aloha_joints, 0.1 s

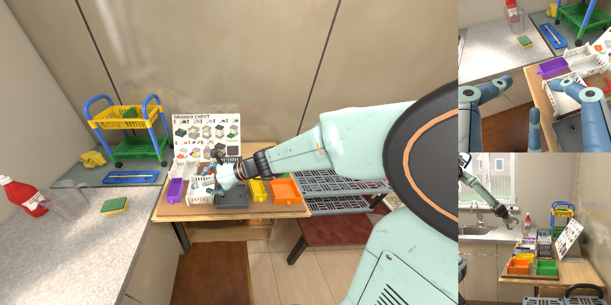R joints 3 0 130 82 48 0, 431 161 233, 42 71 -56, 54 -69 -48, 60, tips 0 -45 147, 30 17 147, -30 17 147. Torso joints 290. Base. Camera 54 184 653, 76 -24 -61, -30 -95 0
[0.055, 0.004, 2.270, 1.434, 0.840, 0.000, 0.42, 0.000, -0.045, 0.147, 0.030, 0.017, 0.147, -0.030, 0.017, 0.147, 0.290, 0.000, 0.000, 0.000]

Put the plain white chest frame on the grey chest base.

[0.016, 0.155, 2.159, 1.363, 0.806, 0.146, 0.26, 0.000, -0.033, 0.147, 0.019, 0.011, 0.147, -0.019, 0.011, 0.147, 0.290, 0.000, 0.000, 0.000]
